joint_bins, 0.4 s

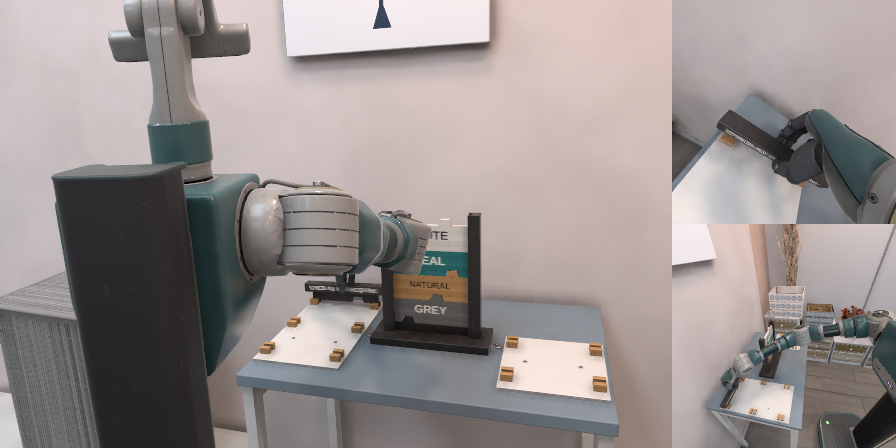R joints 70 14 -74 54 39 -63 54, 751 -51 858, 0 0 -100, 99 -14 0, 21, tips 15 28 124, 24 64 126, 6 64 126, -10 40 60, -21 40 54. Torso joints 682. Base. Camera -635 -345 1371, 95 21 -24, 20 -98 -6

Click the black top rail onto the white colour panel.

146 137 129 165 137 94 139 16 128 128 128 128 128 128 128 128 128 128 129 126 128 129 127 128 128 128 128
